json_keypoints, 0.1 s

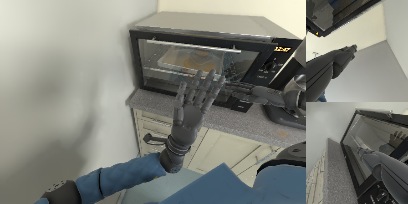R 281 -532 1050, 36 8 -93, 91 20 37, 28, tips 58 103 74, 33 143 96, 6 153 101, -22 144 97. L 261 -189 1251, -11 24 96, -41 87 -27, 28, tips 57 -103 74, 33 -143 96, 6 -153 102, -22 -144 97. Camera 116 -39 1419, 65 -31 -69, -43 -90 0
{"right": {"points": [238.4, -541.6, 1161.2, 259.5, -536.7, 1040.7, 303.5, -527.1, 1058.6], "thumb": [57.8, 103.1, 73.8], "index": [33.3, 142.9, 96.2], "middle": [5.6, 153.2, 101.1], "ring": [-21.9, 144.5, 97.0]}, "left": {"points": [274.8, -217.8, 1135.6, 251.3, -167.8, 1244.8, 271.1, -209.8, 1257.7], "thumb": [57.4, -103.1, 73.6], "index": [33.4, -142.9, 96.1], "middle": [5.6, -152.8, 101.7], "ring": [-21.9, -144.2, 96.7]}}

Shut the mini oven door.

{"right": {"points": [249.2, -548.6, 1159.6, 270.3, -544.3, 1039.1, 314.7, -536.3, 1056.9], "index": [33.6, 143.0, 96.1], "middle": [5.6, 153.3, 101.0], "ring": [-21.7, 145.1, 96.2]}, "left": {"points": [274.6, -217.8, 1135.4, 251.1, -167.8, 1244.6, 270.8, -209.6, 1257.4], "thumb": [57.5, -103.1, 73.6], "index": [33.6, -143.4, 95.8], "middle": [5.6, -152.9, 101.5], "ring": [-21.5, -143.8, 96.7]}}
